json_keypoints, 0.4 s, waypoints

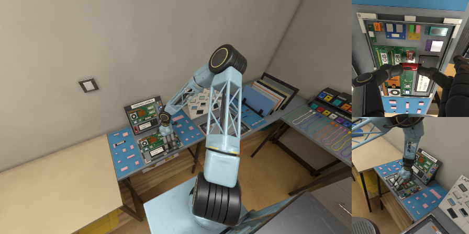R 596 -21 45, 0 10 -100, -100 -4 -1, 32, tips 0 -29 158, 30 110 168, 0 26 160, -30 111 168. Base. Camera 12 167 934, 62 -30 -72, -44 -90 0
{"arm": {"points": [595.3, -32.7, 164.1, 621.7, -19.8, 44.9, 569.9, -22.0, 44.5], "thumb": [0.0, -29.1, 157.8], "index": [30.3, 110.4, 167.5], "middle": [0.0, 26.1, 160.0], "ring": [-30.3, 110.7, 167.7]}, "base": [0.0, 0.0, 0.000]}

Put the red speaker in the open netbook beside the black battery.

{"arm": {"points": [550.5, 68.6, 161.5, 568.4, 95.5, 44.5, 531.5, 94.1, 44.3], "thumb": [0.0, -27.1, 156.9], "index": [30.3, 110.1, 167.8], "middle": [0.0, 23.6, 159.2], "ring": [-30.3, 111.1, 167.3]}}
